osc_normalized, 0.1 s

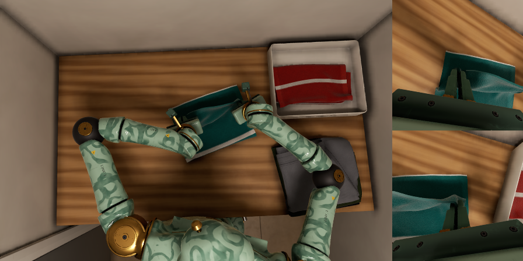R 602 9 921, 34 22 -91, 71 -70 10, 3. L 491 199 924, 45 23 -87, 55 -83 6, 6. Base. Camera 318 103 2025, 13 4 -99, 25 -97 0

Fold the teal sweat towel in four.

[0.034, 0.029, -0.060, -0.006, -0.006, 0.003, 1.00, 0.039, 0.030, -0.069, 0.014, -0.032, 0.022, 0.87, 0.000, 0.000, 0.000]
